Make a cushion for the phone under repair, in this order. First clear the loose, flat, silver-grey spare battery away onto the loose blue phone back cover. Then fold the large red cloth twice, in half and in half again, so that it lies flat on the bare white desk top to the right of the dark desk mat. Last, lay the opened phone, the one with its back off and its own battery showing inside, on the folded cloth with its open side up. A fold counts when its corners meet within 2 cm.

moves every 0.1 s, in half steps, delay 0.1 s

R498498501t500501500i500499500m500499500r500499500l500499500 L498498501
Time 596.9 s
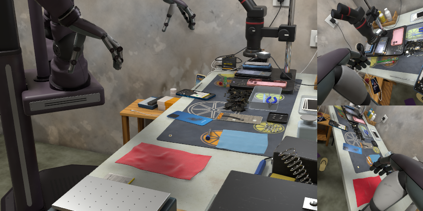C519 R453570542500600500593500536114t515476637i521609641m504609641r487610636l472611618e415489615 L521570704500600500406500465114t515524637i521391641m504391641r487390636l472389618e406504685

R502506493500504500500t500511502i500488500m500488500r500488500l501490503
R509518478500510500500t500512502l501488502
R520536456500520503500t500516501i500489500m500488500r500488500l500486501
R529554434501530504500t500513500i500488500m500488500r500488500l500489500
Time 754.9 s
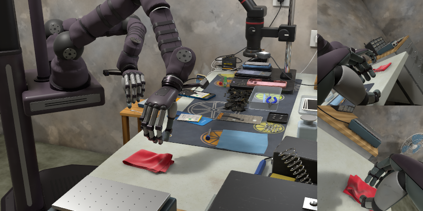C519 R502619523489598481452478415030t515520640i521565640m504565640r487565636l472568621e484522630 L473618599507574433482567572030t515480640i521435641m504435641r487435636l473432621e467571743

R496496501502500499500
R497498500
hold
R498498501t500504500i500496500m500496500r500496500l500496500
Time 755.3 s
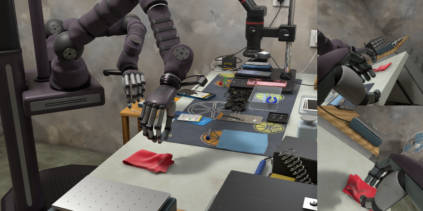C519 R502619523490598482452479415030t515520640i521565640m504565640r487565636l472568621e484522629 L473618599507574433482567572030t515480640i521435641m504435641r487435636l473432621e467571743

R502502503492502503500t500506500i500498500m500499500
R508506504486504508500t500503500i500497500m500497500
R515514504478506514500t500505499i500498500
R518518504472508516500t500499500
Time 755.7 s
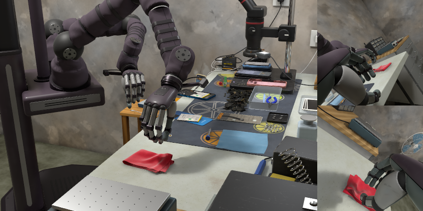C519 R503620523487596477452473417022t515525640i521561640m504562640r487561636l472564621e488527633 L473618599507574433482567572030t515480640i521435641m504435641r487435636l473432621e467571743

R521522505467510519500
R524522505465510520500
R524524505465510520500
R522524503465510520500
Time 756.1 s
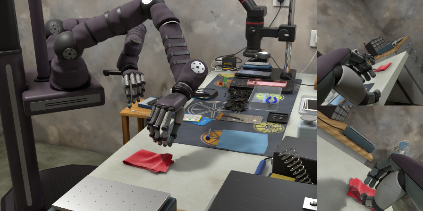C519 R507623523474588460452452427021t515524640i521560640m504561640r487561636l472564621e497545640 L473618599507574433482567572030t515480640i521435641m504435641r487435636l473432621e467571743

R518524501469510518500
R514522499473508515500e518578497
R501518492482504509500
R492514486491502504500
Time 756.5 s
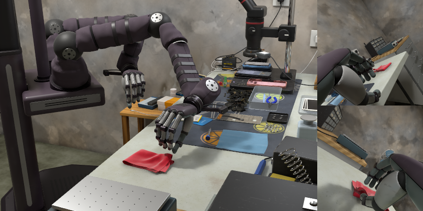C519 R509627522463576447454435439022t515524640i521560640m504561640r487561636l472564621e501557641 L473618599507574433482567572030t515480640i521435641m504435641r487435636l473432621e467571743

R486508481
R486502481
R484500482
R484498482
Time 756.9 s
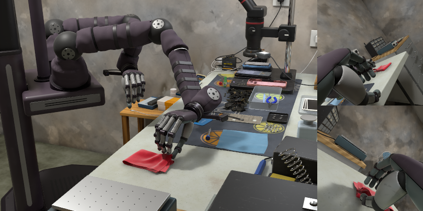C519 R508629519461573445455432442022t515524640i521560640m504561640r487561636l472564621e501562639 L473618599507574433482567572030t515480640i521435641m504435641r487435636l473432621e467571743

R485498483
R485498483
hold
hold
